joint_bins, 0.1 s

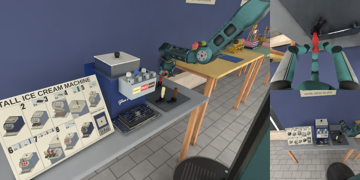R joints 19 25 65 -35 -94 -30, 529 -257 845, 42 -36 -84, 88 38 27, 18, tips 0 -15 152, 16 9 152, -16 9 151. Torso joints 750. Base. Camera 175 843 1312, 40 -78 -47, -87 -48 5

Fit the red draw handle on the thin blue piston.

125 130 132 132 122 134 5 128 128 128 128 128 128 128 128 128 128 128 128 128
